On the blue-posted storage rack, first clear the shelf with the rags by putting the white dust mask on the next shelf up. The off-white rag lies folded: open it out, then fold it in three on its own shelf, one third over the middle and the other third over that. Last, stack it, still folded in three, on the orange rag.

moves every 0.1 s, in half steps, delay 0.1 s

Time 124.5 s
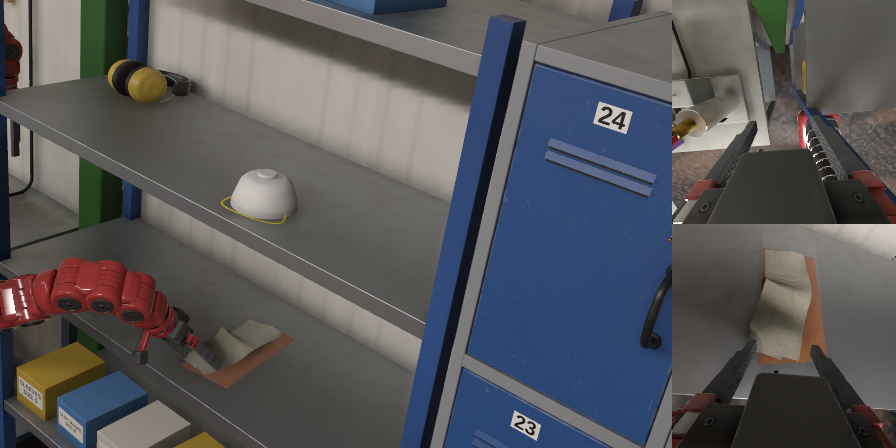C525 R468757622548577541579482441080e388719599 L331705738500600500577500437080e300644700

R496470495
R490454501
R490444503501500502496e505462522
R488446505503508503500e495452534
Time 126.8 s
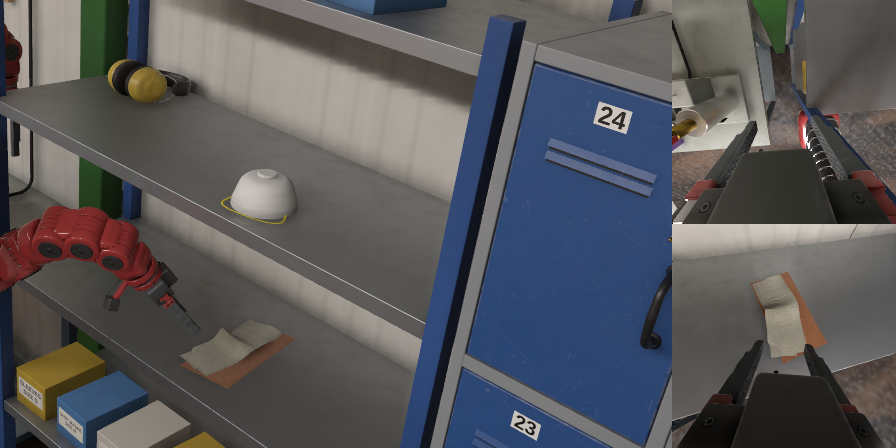C525 R460737625553579531551500414060e379703613 L331705738500600500577500437080e300644700

R533512527500550497500e500526524
R536512530502552496500
R535512528502554496500
R535512528500552494500
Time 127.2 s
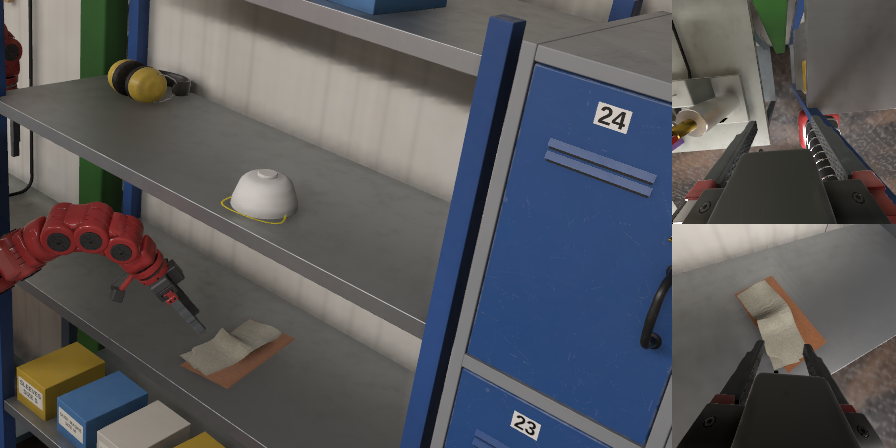C525 R464739630560578518530499404057e379706616 L331705739500600500577500437080e300644700

R533514529500552494500
R532514528502552496496
R533512527502554496500
R533512527502554496500
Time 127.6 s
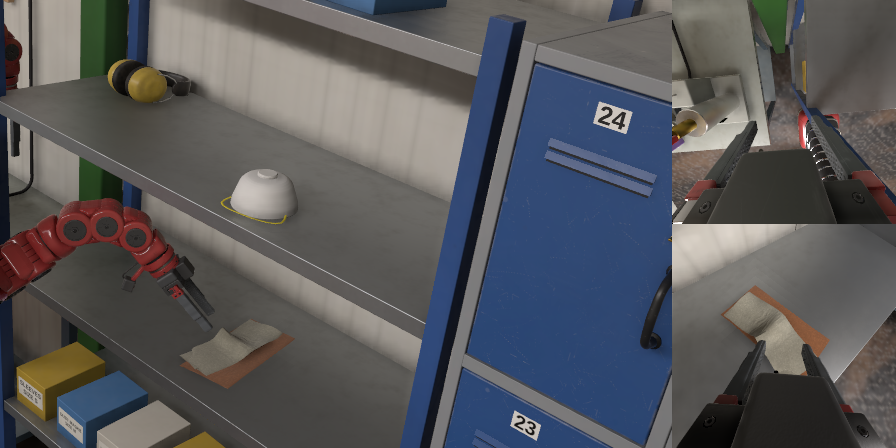C525 R470741635564577501503498400053e382708621 L331705738500600500577500437080e300644700

R532514525502554496500
R533512527502554496500
R532514525502554496500
R530516522502552496497
